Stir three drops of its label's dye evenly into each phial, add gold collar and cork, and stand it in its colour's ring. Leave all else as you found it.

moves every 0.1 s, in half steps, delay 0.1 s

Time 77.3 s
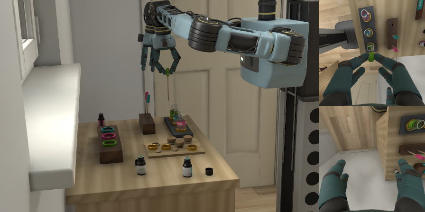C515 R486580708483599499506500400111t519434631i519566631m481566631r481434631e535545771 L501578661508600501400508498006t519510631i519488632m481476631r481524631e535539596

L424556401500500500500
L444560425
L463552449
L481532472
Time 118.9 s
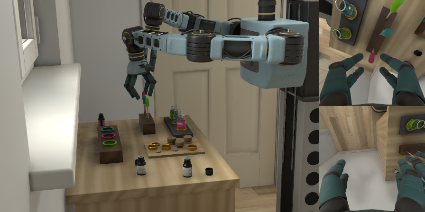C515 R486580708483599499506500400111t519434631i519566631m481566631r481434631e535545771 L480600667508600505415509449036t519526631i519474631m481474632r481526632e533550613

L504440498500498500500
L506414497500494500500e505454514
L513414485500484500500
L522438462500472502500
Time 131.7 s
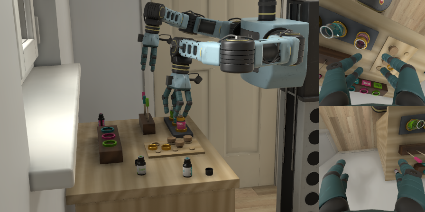C515 R486580708483599499506500400111t519434631i519566631m481566631r481434631e535545771 L511606622485599492544500410043t518529631i519471631m481471631r481529631e553549558

L491508469497584514500
L489506469499584512500
L489508471499580512500
L491508471501576512500
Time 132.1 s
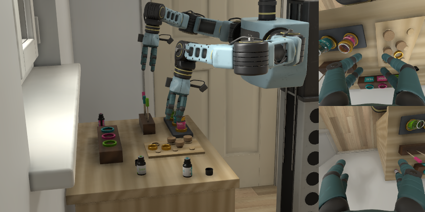C515 R486580708483599499506500400111t519434631i519566631m481566631r481434631e535545771 L508608616475597501496500400043t518529631i519471631m481471631r481529631e561550551

L491508473503570512500
L491508473503564510500
L491508475503560510500
L492510477505554508500
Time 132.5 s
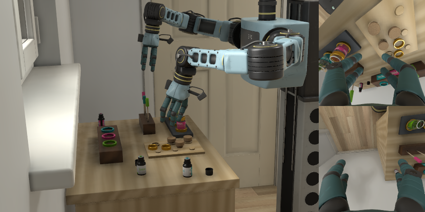C515 R486580708483599499506500400111t519434631i519566631m481566631r481434631e535545771 L507609612472595514456500410042t518529631i519471631m481471631r481529631e569552546

L492512479505550508500
L492514481505546506500e519502490
L492514481505540506500
L492512483504534504500
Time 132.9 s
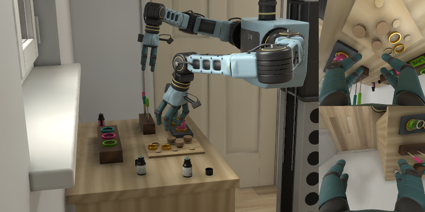C515 R486580708483599499506500400111t519434631i519566631m481566631r481434631e535545771 L505612608475593526429500429042t518529631i519471631m481471631r481529631e575553543

L497510486502524502500
L497506492500514502500
hold
L502500500
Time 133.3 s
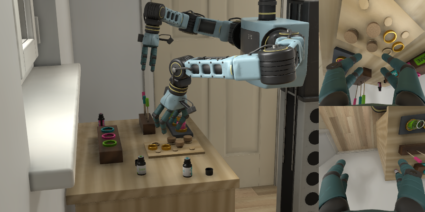C515 R486580708483599499506500400111t519434631i519566631m481566631r481434631e535545771 L504613606477593529422500437042t518529631i519471631m481471631r481529631e576554543

hold
hold
hold
hold
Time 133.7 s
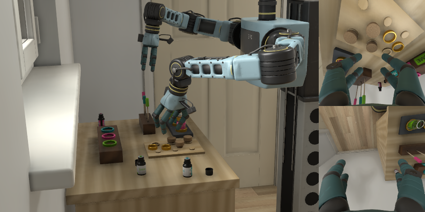C515 R486580708483599499506500400111t519434631i519566631m481566631r481434631e535545771 L504613606476593529422500438042t518529631i519471631m481471631r481529631e576554543

hold
L502498502
hold
hold
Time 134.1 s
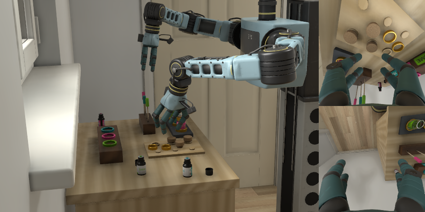C515 R486580708483599499506500400111t519434631i519566631m481566631r481434631e535545771 L504613607476593529422500438042t518529631i519471631m481471631r481529631e576554543

hold
L502516500
L504534500
L504546500
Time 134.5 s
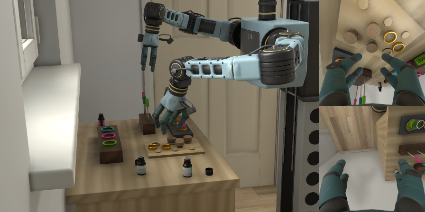C515 R486580708483599499506500400111t519434631i519566631m481566631r481434631e535545771 L504615607476593529422500438042t518529631i519471631m481471631r481529631e576554543

L502544500
L502530500
hold
hold
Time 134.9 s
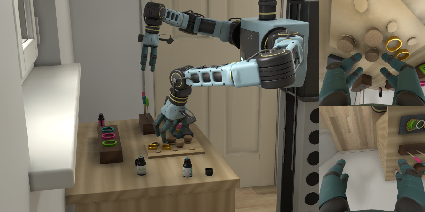C515 R486580708483599499506500400111t519434631i519566631m481566631r481434631e535545771 L504622606477593529422500438042t518529631i519471631m481471631r481529631e576556543

hold
hold
Lt500488500i500511500m500512500r500488500
L502500500
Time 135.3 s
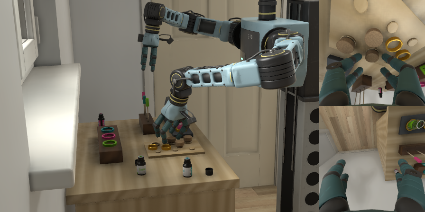C515 R486580708483599499506500400111t519434631i519566631m481566631r481434631e535545771 L504622606476593529422500438042t518529631i519471631m481471631r481528631e576557543

Lt500489500i500512500m500512500r500489500
Lt500497500i500501500m500505500r500495500
Lt500494497i500509497m500508497r500492497
Lt500482492i500527488m500523488r500477488
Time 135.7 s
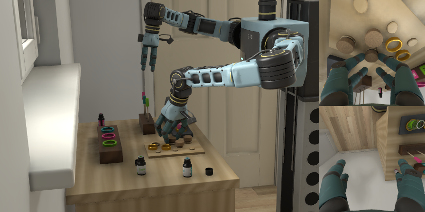C515 R486580708483599499506500400111t519434631i519566631m481566631r481434631e535545771 L504622606476593529422500438026t518520632i519478632m481483631r481517631e576557543

Lt500472485i500541476m500535477r500464477
Lt500471484i500544472m500532476r500467476
Lt500471484i500544471m500527480r500472480
Lr500473480
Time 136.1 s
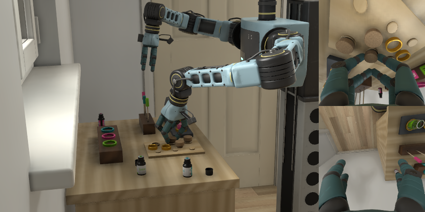C515 R486580708483599499506500400111t519434631i519566631m481566631r481434631e535545771 L504622606476593529422500438022t518517630i519479631m481495626r481505626e576557543

Lt500472485
hold
hold
L502480502
